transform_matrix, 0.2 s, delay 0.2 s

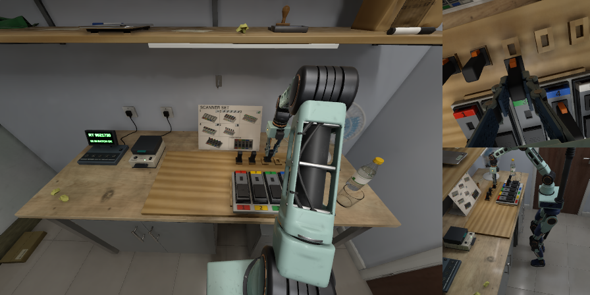R 570 -169 148, 1 0 -100, -7 -100 0, 23. Base. Camera 4 130 703, 74 -4 -67, -5 -100 0
matrix: 0.997 -0.073 0.010 0.570 -0.073 -0.997 0.001 -0.169 0.010 -0.002 -1.000 0.148; gripper: 0.023
base: 0.000 0.000 0.000

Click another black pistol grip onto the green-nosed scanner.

matrix: 0.997 -0.074 0.004 0.491 -0.074 -0.997 0.003 -0.164 0.003 -0.003 -1.000 0.166; gripper: 0.013
